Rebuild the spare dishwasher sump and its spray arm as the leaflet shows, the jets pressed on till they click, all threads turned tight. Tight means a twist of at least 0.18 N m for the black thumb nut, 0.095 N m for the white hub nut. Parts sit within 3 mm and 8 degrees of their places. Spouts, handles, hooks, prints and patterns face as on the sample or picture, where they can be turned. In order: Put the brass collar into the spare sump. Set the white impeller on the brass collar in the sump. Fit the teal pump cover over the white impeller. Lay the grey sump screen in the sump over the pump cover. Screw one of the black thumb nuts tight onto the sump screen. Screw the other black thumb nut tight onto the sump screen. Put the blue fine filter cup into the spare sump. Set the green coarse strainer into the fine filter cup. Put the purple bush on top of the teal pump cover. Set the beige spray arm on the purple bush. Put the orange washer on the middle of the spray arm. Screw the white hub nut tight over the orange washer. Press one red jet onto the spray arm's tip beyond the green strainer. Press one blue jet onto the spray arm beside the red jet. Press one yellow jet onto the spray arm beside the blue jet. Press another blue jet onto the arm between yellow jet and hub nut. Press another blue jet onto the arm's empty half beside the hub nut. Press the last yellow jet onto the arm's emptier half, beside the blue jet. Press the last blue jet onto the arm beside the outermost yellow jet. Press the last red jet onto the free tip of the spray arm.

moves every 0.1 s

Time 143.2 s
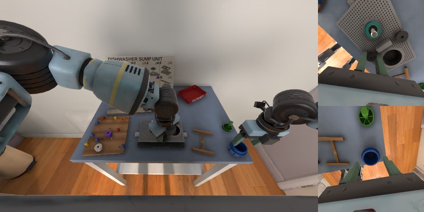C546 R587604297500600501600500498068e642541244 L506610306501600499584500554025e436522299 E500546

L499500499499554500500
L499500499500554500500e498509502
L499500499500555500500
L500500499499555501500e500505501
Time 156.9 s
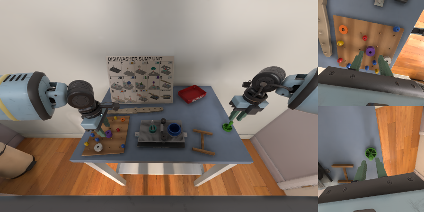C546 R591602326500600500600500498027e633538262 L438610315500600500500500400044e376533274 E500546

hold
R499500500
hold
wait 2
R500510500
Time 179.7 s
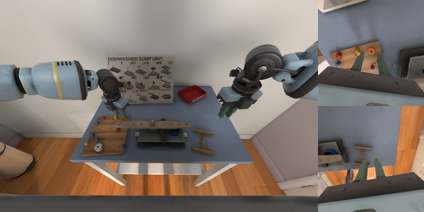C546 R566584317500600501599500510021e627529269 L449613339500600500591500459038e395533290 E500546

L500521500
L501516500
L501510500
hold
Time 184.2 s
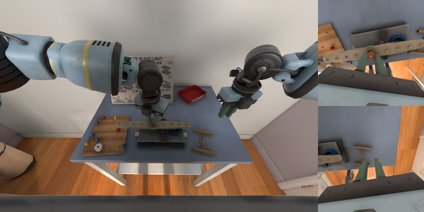C546 R566584317500600500599500510021e627529269 L493594317500600500591500459023e421519296 E500546

L499502501497500493500
L499504501495500488500
L499505500496500491500
L499505500
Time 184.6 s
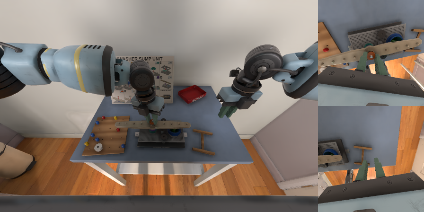C546 R566584317500600500599500510021e627529269 L493595317512599495591487460023e415524296 E500546

L500505500501500503500
L500503500503500506500
L500502500504500508500e516489501
L500502500504500508500
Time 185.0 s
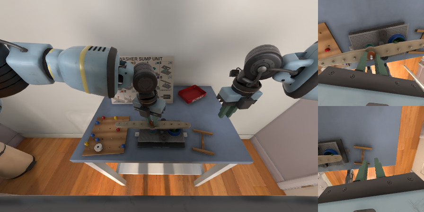C546 R566584317500600500599500510021e627529269 L493597317505600498591495459023e419522296 E500546

L501501500502500506500
hold
L500500500500500500500
hold
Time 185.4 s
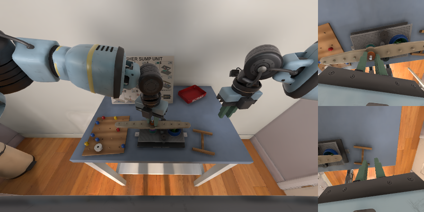C546 R566584317500600500599500510021e627528269 L493597317500600500591500459023e422520297 E500546

L500500500500500500510
hold
hold
hold
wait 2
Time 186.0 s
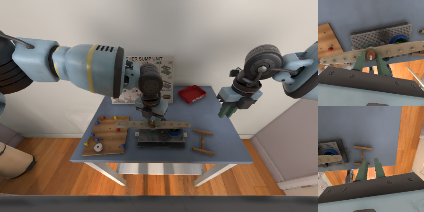C546 R566584317500600500599500510021e627528269 L493597317500600500591500459033e422520297 E500546

L496489499500497500500
L489480497500492500512
L475481493500487500500
L463490488500483500500e465487485
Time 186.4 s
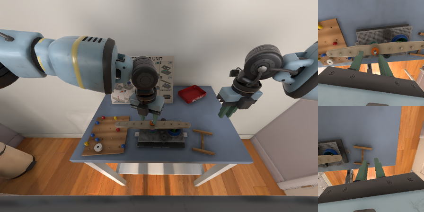C546 R566584317500600500599500510021e627529269 L488591316500600500595500470045e416517294 E500546

L457499487500481500500e460492483
L456507486500481500500e460497482
L455513486500481500500
L455514486500481500500
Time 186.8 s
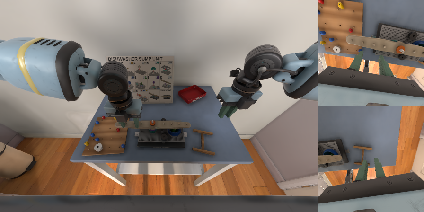C546 R566584317500600500599500510021e627529269 L469593310500600501600500498045e399515286 E500546

L454515486499482500500
L455515486499482500500e462509475
L455516486500481500500e464509472
L456516486500481501500e463513470
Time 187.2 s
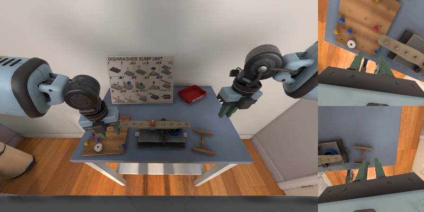C546 R566584317500600500599500510021e627528269 L449600304500600500597500526045e381519275 E500546

L458516487500482501500e463523469
L461517489500483500500e469527470
L474519492499488500500
L489517496500493500500
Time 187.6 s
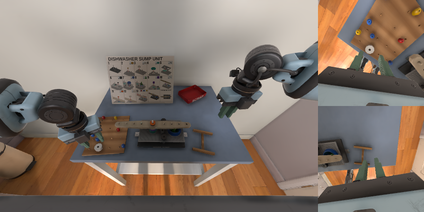C546 R566584317500600500599500510021e627529269 L434607299500600500588500547045e369529263 E500546

L497510500
L500503501500499501500
hold
L500500500
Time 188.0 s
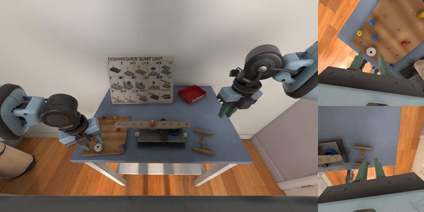C546 R566584317500600500599500510021e627528269 L432610299499600500586501551045e368530264 E500546

hold
hold
hold
L500509500
L500518500
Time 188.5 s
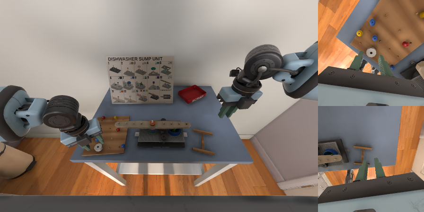C546 R566584317500600500599500510021e627528269 L432613299499600500586501551045e368531264 E500546

L500521500e500516504
L500517500e499519502
L500510500
hold
